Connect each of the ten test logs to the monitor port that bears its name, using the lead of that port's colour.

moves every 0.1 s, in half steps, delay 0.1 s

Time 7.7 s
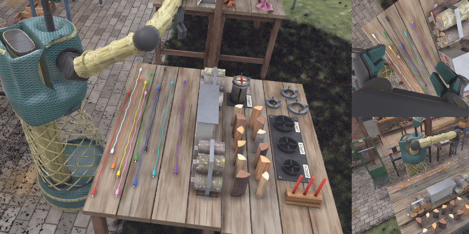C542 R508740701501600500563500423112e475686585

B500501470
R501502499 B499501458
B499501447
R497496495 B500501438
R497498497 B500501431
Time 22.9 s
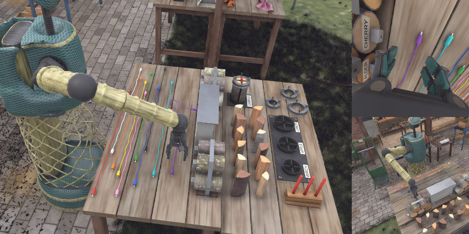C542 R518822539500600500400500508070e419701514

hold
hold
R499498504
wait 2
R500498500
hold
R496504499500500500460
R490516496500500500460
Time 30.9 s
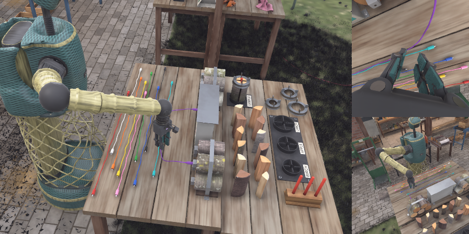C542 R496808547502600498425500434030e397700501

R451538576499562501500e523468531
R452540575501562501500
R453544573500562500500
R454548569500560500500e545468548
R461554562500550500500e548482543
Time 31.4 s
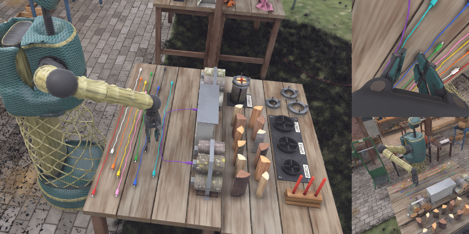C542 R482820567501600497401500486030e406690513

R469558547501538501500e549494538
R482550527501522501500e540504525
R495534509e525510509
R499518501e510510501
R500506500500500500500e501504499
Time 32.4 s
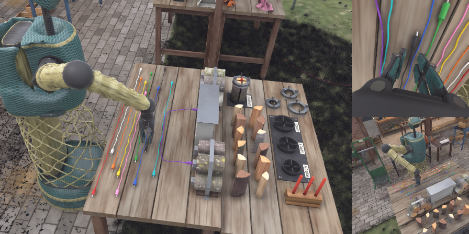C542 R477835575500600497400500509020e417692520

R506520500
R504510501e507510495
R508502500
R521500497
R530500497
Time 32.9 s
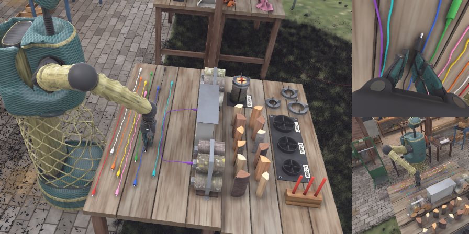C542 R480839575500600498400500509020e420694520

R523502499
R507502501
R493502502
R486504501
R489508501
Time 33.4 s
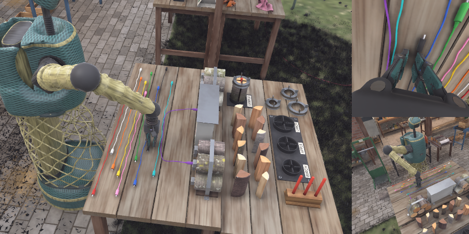C542 R482839575499600497400500509020e421694521

R496512499
R499512499
R498512496500500500480e503510494
hold
hold
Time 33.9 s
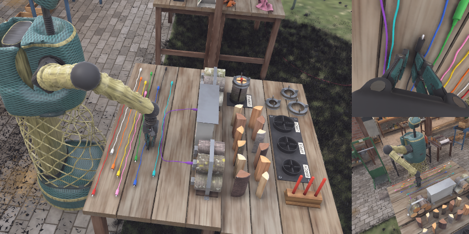C542 R481840575499600497400500510015e421694521

hold
R499508499
hold
hold
R500504500500500500520
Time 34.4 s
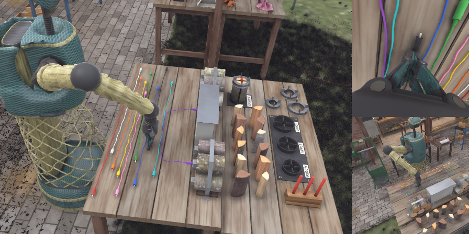C542 R481840575500600497400500510000e421694521

R501500501
R501498501
R499496501
R494482500
R490470502500500500522
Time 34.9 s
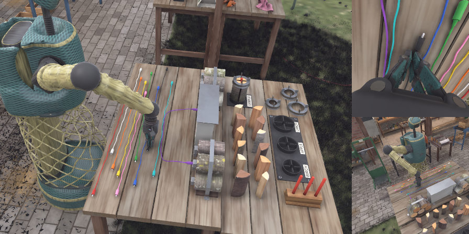C542 R481838575500600497400500510021e420693522

R480470504e469488483
R475478504501498499500e469492483
R482490500e483494492
R494496500
hold
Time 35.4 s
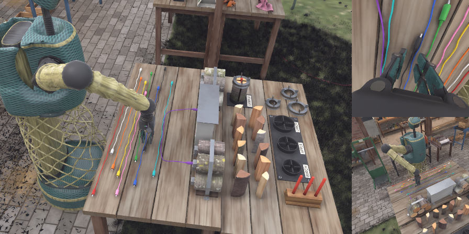C542 R477833575501600497400501509030e415690519

hold
hold
hold
R500500500
R499500499
hold
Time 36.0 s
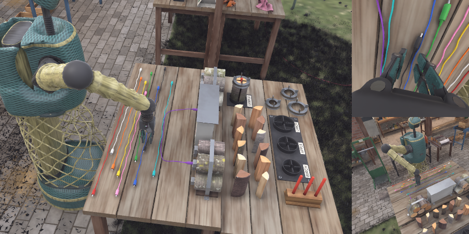C542 R477833575500600497400501509030e415691519

hold
hold
R501514499503512500490
R501526496506522500500
R501528496504516501500
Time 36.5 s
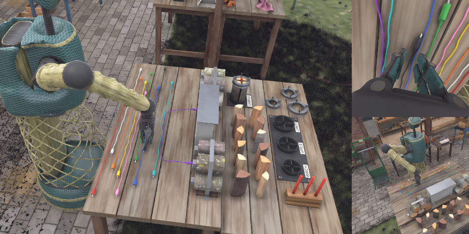C542 R477835575500600499401500515020e416692519

R501520499
R500512500
R499506501e503506497
R503502500e501506496
R510500498e501504499
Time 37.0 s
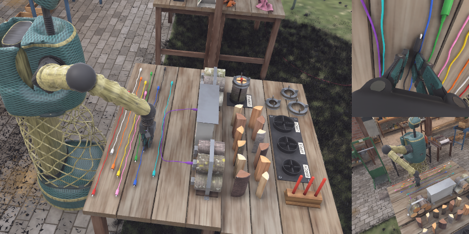C542 R477840574500600500402500519020e418694519

R515498498e504504501
R518498498e506504500
R520498496e506506500
R518500498e506506500
hold
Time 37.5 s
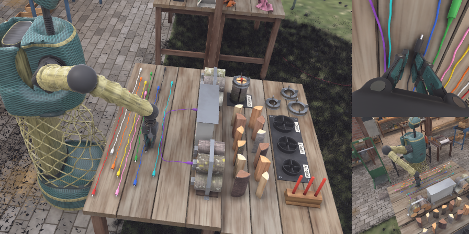C542 R482839573500600500402500519020e419695519

hold
R494500500
R490500502
R492500503
hold
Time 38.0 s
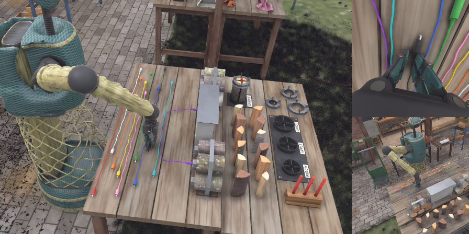C542 R481839573500600500402500519020e419695519

hold
hold
hold
R497502503497496500500
R497506506494494500500
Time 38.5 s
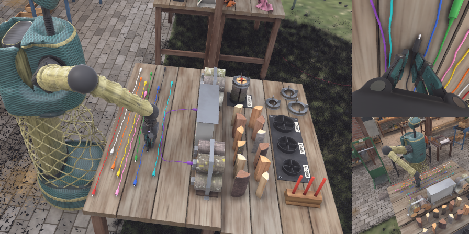C542 R481840574500600500402500519020e419695520

R497508506
R500506503
R499504501500498500500
hold
hold
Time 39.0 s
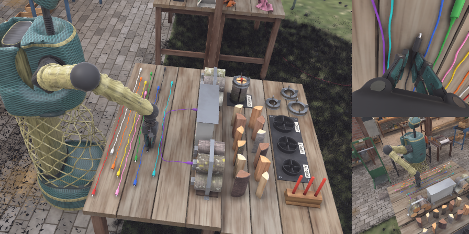C542 R481841574500600498401500516020e421694522

R499504501499500501480
hold
hold
hold
hold
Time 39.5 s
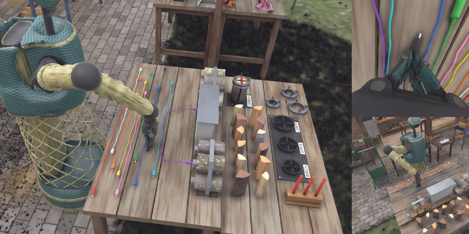C542 R481841574500600497401500516006e422694522

hold
R500482500500498500500e485496490
R501458501500494500500e472488486
R505430507500476500500e459480482
R512414513500454500500e457480483
R529418528500442500500e475488491
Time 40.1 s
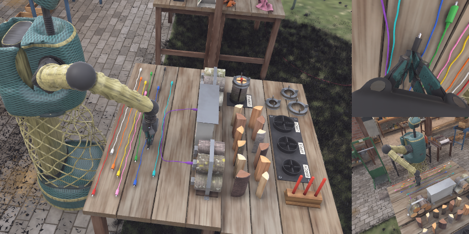C542 R482830575500600497400500503006e414690518

R545432543500436500500e503498505
R558452555500434500500e531506519
R566470561500434500500e548512527
R569486567500434500500e559518534
R570496568501434499500e563526537
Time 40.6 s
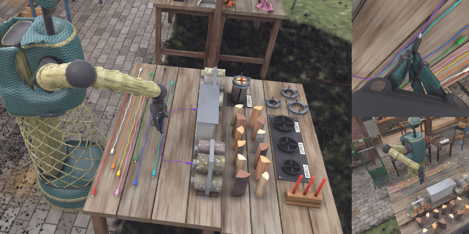C542 R495816589501600497416500445006e422692524

R569504567501436499500e563530537
R570508565501436499500e565534539
R571518561501434499500e565542539
R571532555501436499500e563548537
R563550540501444499500e560554532
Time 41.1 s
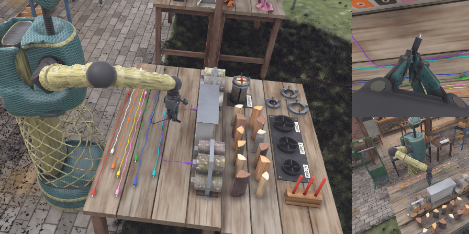C542 R514818606502600498463499407006e440702536

R552560525501454499500e551556524
R535556512501472499500
R518540500
R507520498
hold
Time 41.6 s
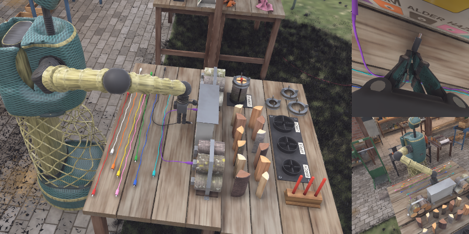C542 R524831611502600500491500400006e448712540

hold
hold
R511500502500492500500
R521498503500486500500
R523498502
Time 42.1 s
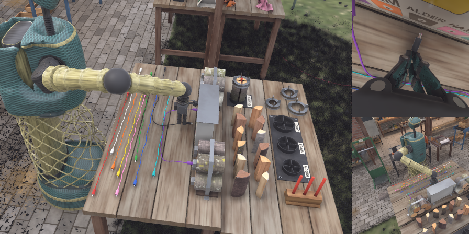C542 R526831612503600500495500400006e449713541

R518498500
R517498499
R514500499e504512498
R514500499e504512498
R515500498
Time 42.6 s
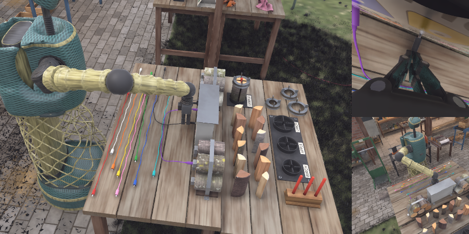C542 R530831612502600500497500400006e451715542

R517500499
R518500498500500497500
R514500499
hold
hold
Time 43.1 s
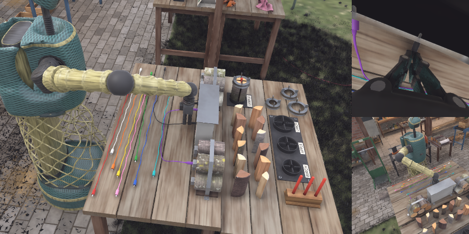C542 R532831612502600500497500400006e451716543

R506500500
R500500500500498497512
R497500500
hold
hold
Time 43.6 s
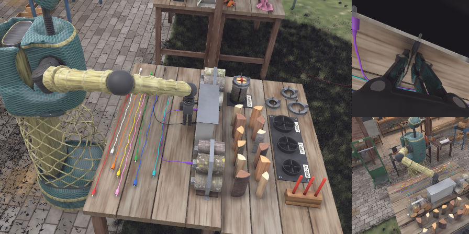C542 R532831612503600500498500400018e451715542

hold
hold
R497496500
R487484502
R476470508
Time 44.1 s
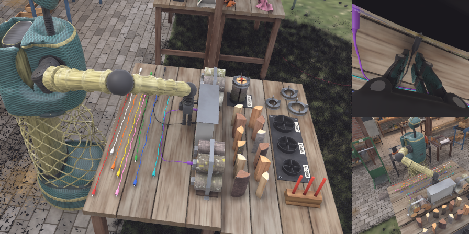C542 R531830612503600500498500400018e450714542

R463458529500494500500
R456452555500484500500e488470505
R455464586500474500500e506482524
R461482610500466503512e524486551
R467498624500460503500e536494567
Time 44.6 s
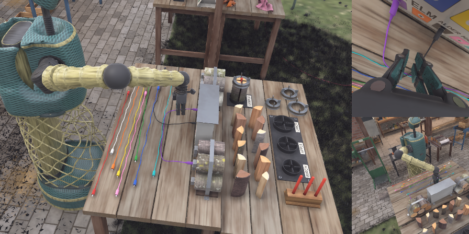C542 R520821629503600500515500401019e450707547

R473504629499460501500e541504574
R475506628500460500500e541510577
R475506628501460501500e540512581
R475506628501460501500e537514581
R475504628501460501500e535514584
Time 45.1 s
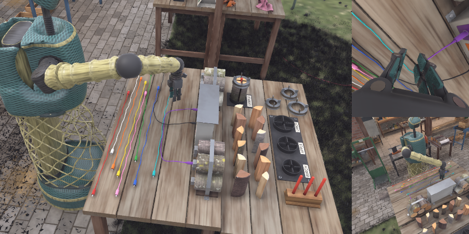C542 R512822663502600500551500414030e460709569

R475504628500460500500e532516587
R475502628500460500500e529518590
R475504628501460501500e525520592
R476502626501460501500e522522595
R476502626501460499500e520524595
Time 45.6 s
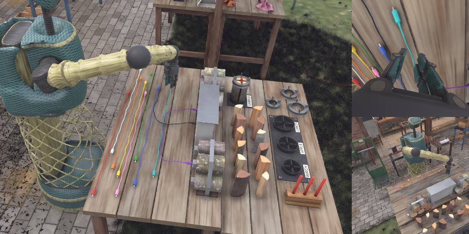C542 R504823698500600500580500439030e467714595

R473502626501460499500e515528597
R473502626500460500500e511530601
R476504626500460500500e507534603
R476506626501460499500e502534603
R476514620500462500500e497538602
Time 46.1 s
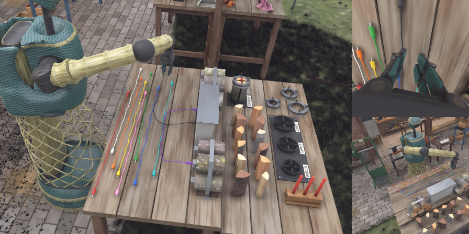C542 R497824732500600500596500473030e469723623

R479524602500470500500e497542591
R485536577501480499500
R492540542501490499500
R496534513501496499500
R500520500
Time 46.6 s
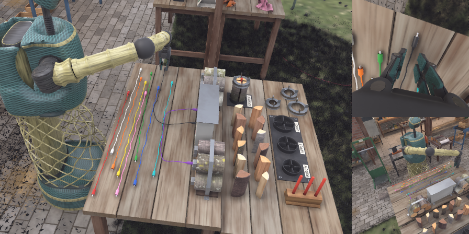C542 R493833750500600499600500490030e468732640

hold
R501500499
hold
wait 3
R501500499
hold
